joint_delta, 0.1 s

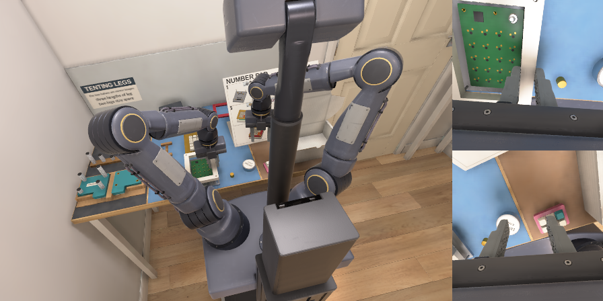R joints -26 12 15 113 -19 70 66, 310 -60 973, 0 0 -100, -27 -96 0, 50. L joints -3 4 25 130 -23 59 42, 283 139 911, 1 0 -100, -1 -100 0, 18. Torso joints 428. Base. Camera -325 138 1590, 70 -6 -71, -19 -98 -10

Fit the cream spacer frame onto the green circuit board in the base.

L499507500502493493508491 B500500500
